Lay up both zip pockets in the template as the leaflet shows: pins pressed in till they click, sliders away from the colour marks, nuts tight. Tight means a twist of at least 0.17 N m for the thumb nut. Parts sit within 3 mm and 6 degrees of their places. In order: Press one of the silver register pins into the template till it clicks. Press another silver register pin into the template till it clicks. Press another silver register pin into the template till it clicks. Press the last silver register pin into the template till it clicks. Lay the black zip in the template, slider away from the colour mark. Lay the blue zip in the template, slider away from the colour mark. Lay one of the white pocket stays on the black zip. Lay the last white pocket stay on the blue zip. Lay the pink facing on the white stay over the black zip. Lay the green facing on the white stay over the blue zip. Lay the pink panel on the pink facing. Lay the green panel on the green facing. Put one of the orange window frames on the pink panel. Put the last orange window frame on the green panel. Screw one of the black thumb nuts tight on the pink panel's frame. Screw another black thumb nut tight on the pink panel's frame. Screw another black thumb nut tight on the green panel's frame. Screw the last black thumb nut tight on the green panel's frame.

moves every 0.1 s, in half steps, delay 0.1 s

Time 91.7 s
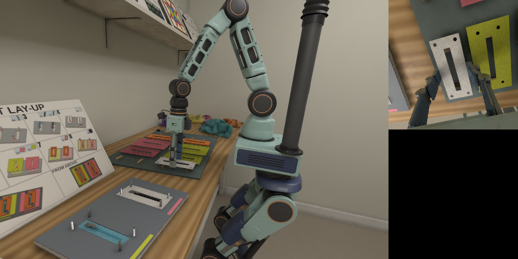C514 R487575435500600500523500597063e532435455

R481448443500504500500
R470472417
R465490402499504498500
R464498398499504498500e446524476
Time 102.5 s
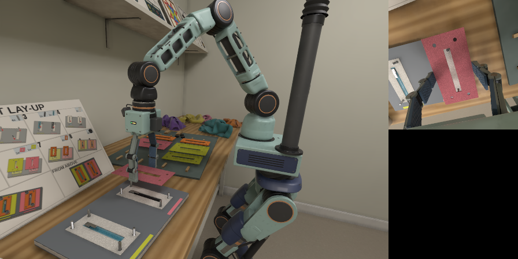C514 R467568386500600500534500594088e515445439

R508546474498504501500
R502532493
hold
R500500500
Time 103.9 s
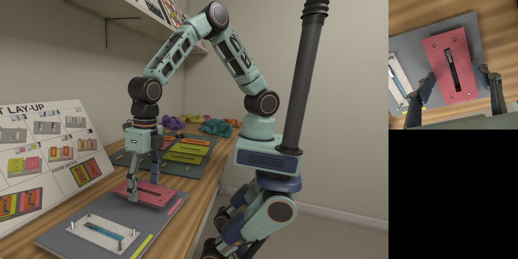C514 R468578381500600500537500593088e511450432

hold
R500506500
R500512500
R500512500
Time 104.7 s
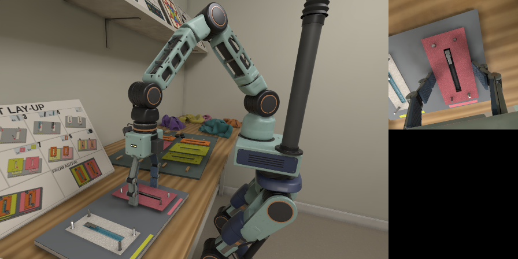C514 R468580381500600500537500593088e509452431

hold
hold
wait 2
R500486500
R501470502
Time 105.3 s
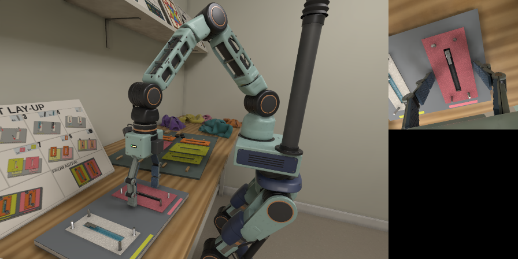C514 R468581381500600500537500593097e509452431

R505446515500498500500
R510434537502496499500
R520450567500494500500
R529478594500494500500
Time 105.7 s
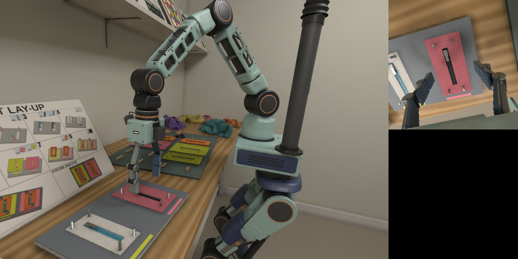C514 R470570384500600500536500593097e515446436

R531494606502496499500
R532498607501496497500
R534500607501496497500
R532500607502494499500
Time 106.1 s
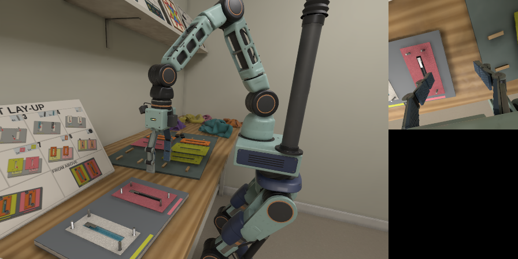C514 R476567406500600500532501595097e526437447

R532500607502494499500
R532500607502496499500
R534500607502496499500
R534500607502496499500
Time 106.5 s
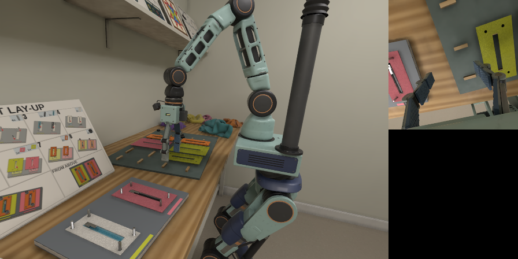C514 R484567430500600499529501596097e537432454

R531504606502496499500
R529510600502494499500
R522530571
R513546538502496499500
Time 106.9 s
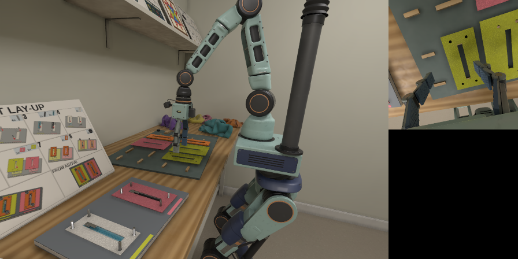C514 R491568453499600499525501597097e545430459

R504534513e472512522
hold
R500498500
hold
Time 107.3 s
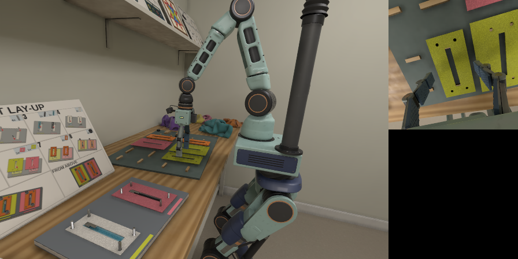C514 R493575458500600499523501597097e541432463

R500502500
R502514499
R501528497
R499530498
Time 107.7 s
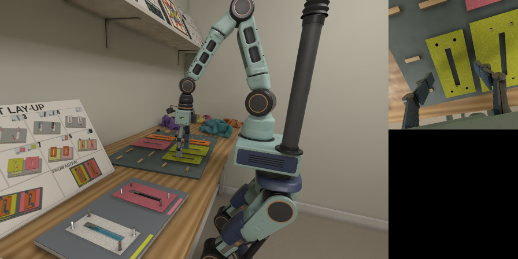C514 R493576458500600500523500597097e540432463

R500526500
hold
R500504500
hold
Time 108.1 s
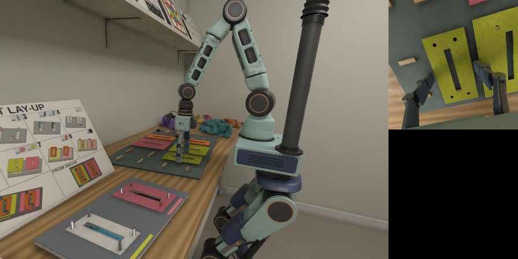C514 R493581458500600500523500597097e534434465

R500500500500500500487
hold
hold
hold
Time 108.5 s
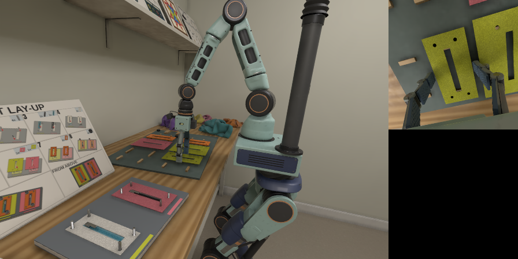C514 R493581458500600500523500597089e534434465

hold
R500500500500500500495
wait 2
R500486500
R499470498
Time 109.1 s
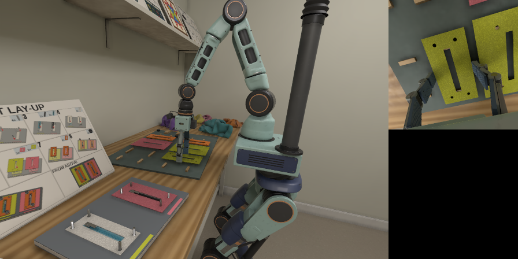C514 R493581458500600500523500597088e534434465

R496448487
R490434472500502500500
R483448442499504498500
R472472417499504498500
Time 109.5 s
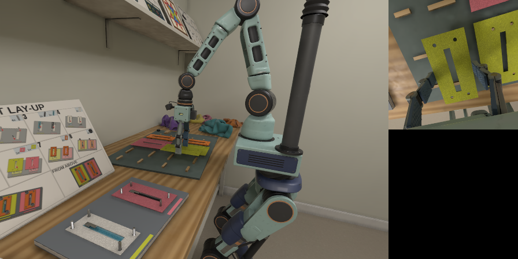C514 R491569453499600500524500597088e544430460

R465490402
R466498398498502501500
R469500401498504501500
R467500401
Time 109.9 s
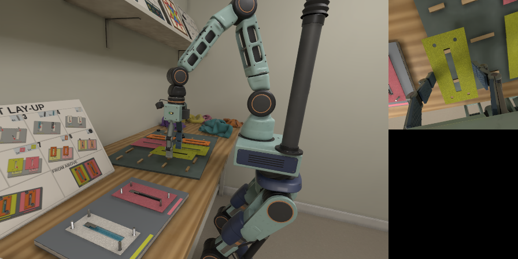C514 R484567432500600501527499596088e539432456

R467500401498502501500
R466502400498504501500
R467502401e451526472
R467500401498502501500
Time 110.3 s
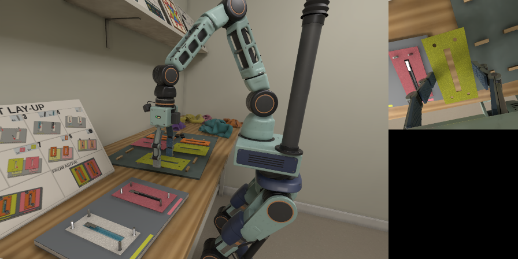C514 R477567410500600501529499596088e528436449

R467500401498504501500
R466500400
R467500401498502501500
R467500403498504501500
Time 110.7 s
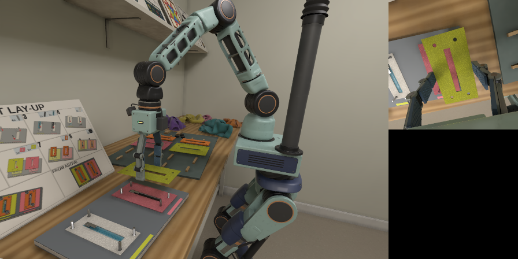C514 R469567388501600501531499595088e517443440

R467500401
R467500401499502503500
R466502404499504503500
R466502404e469556445
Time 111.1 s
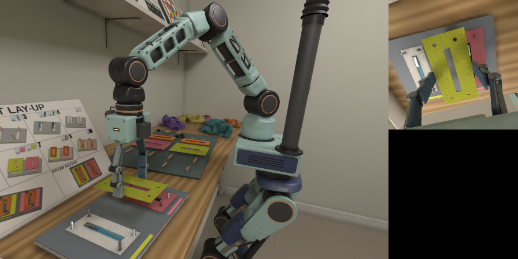C514 R462567366501600501533499594088e509453427

R467508403498502501500
R470516411498504501500
R480534439
R488546470499504503500
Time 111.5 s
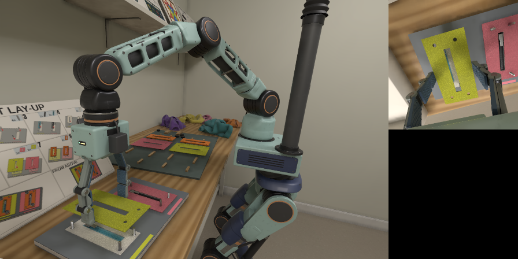C514 R455569346501600501536499593088e503468413

R495532491
hold
hold
hold
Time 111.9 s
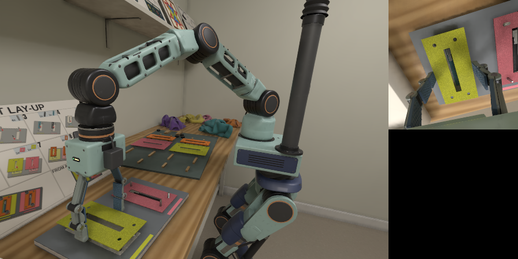C514 R454575344500600500537500593088e502473410

R500502500
R500504500500498500500
R500506500
R500508500
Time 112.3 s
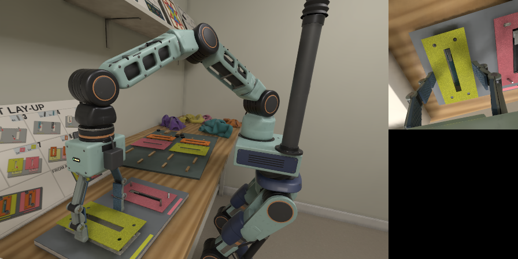C514 R454575344500600500536500593088e502473410

R500510500
R500510500
R500506500
hold
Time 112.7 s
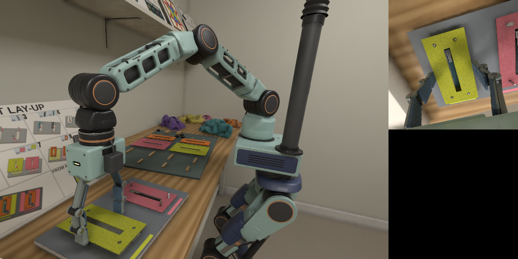C514 R454577344500600500536500593088e501474409

hold
R500508500
R500514500
R500514500
R500508500
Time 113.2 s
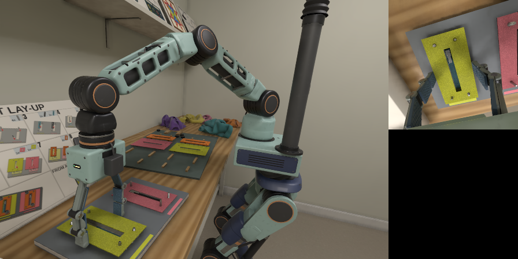C514 R454579344500600500536500593088e501474409

R500506500
R500504500500500500514
R500502500500500500509
hold
